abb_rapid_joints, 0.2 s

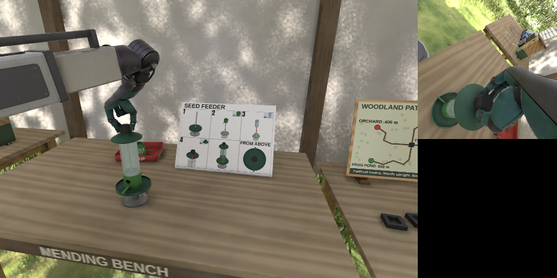R joints 48 96 119 32 -104 -114, 490 -364 271, 9 -14 -99, 36 93 -10, 25, tips 15 25 121, 24 66 122, 5 64 121, -8 30 74, -17 31 65. Torso joints 695. Base. Camera -261 -473 507, 91 -20 -36, -21 -98 -1
MoveAbsJ [48.1,96.5,119.1,31.6,-103.6,-113.9], vmax, fine, tool0;
g_MoveTo 25.0;
Set_thumb [15.0,24.8,121.3];
Set_index [24.1,65.6,122.1];
Set_middle [5.3,64.1,121.1];
Set_ring [-8.1,30.4,73.7];
Set_little [-16.8,31.3,65.1];
Set_torso [694.5];
Set_base [0.0,0.0,0.0];

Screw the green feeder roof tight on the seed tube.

MoveAbsJ [48.4,96.9,84.2,31.4,-92.0,-94.6], vmax, fine, tool0;
g_MoveTo 10.2;
Set_thumb [20.1,61.8,104.3];
Set_index [21.0,47.3,116.5];
Set_middle [5.1,48.6,114.0];
Set_ring [-8.1,29.4,69.7];
Set_little [-15.8,30.3,61.1];
